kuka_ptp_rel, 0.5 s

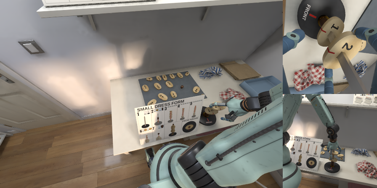R joints 71 15 129 45 34 -102, 182 -358 170, 31 -4 -95, 94 -13 31, 96, tips 0 -55 147, 50 26 146, -51 26 147. Torso joints 285. Base. Camera 42 194 725, 55 -13 -82, -22 -97 0

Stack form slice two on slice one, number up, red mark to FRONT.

PTP_REL {A1 -1.54, A2 7.51, A3 0.74, A4 9.97, A5 -6.08, A6 -10.51}
GRIP(81.7)
